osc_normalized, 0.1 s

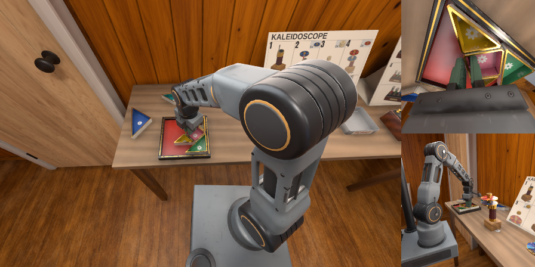R 376 217 35, 0 -1 -100, -68 -73 0, 12. Base. Head 1 57. Camera 10 168 568, 54 1 -84, 2 -100 0

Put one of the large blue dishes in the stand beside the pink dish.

[0.006, 0.001, 0.024, 0.000, 0.000, 0.000, 0.59, 0.000, 0.000, 0.000, 0.000, 0.000]
